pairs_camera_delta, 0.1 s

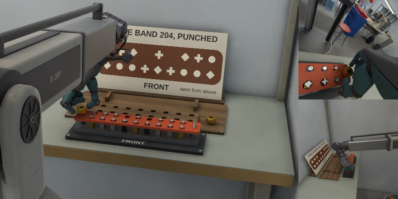R -176 33 1285, -3 92 40, -74 25 -63, 17, tips 17 22 104, 17 73 106, 6 36 87, -9 31 78, -18 32 70. Base. Camera 604, 3 -91 -41

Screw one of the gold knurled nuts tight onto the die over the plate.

position x=+0 y=+0 z=+0 rotation rx=+0.1 ry=+0.0 rz=-0.1 grip=-6 thumb thumb_x=+1 thumb_y=+5 thumb_z=+0 index index_x=+1 index_y=-6 index_z=+0 middle middle_x=+0 middle_y=+0 middle_z=+0 ring ring_x=+0 ring_y=+0 ring_z=-1 little little_x=+1 little_y=+1 little_z=+0 | base forward=+0 left=+0 turn_left=+0.0
